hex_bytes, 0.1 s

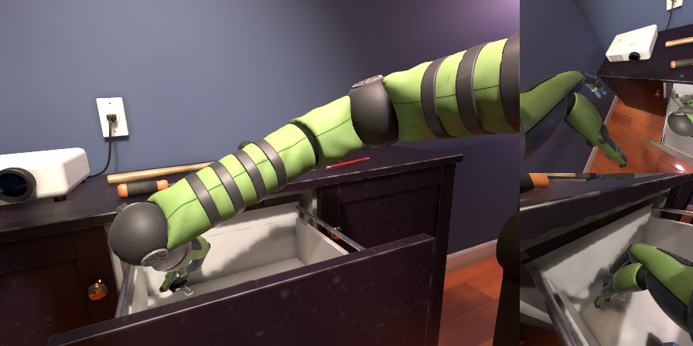R -191 323 490, -42 84 35, 64 0 76, 17, tips 16 18 147, 15 63 143, 7 36 71. L -247 -89 193, 0 100 0, 91 0 -42, 118, tips 15 27 141, 23 -110 144, 6 -110 144. Camera 965, -2 23 97, 100 7 0

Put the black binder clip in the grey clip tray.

7EB7BC6EE80E7F87E1FB8800800800800800800800800800800800800800800800000800800800800800800800800800
